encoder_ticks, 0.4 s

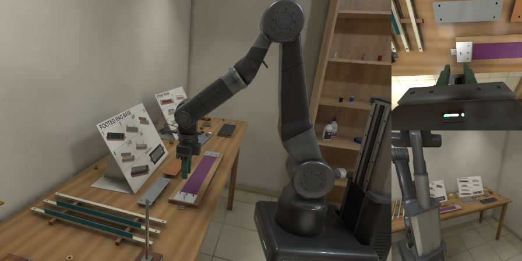R joints 8 26 105 -1 49 5, 427 -120 139, -1 -1 -100, -21 -98 1, 32. Torso joints 447. Base. Camera 407 722 571, 0 -95 -31, -100 -2 6
2139,2343,3246,2036,2609,2106,32,447,0,0,2048

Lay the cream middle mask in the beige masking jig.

2009,2443,3180,2049,2569,2260,32,447,0,0,2048
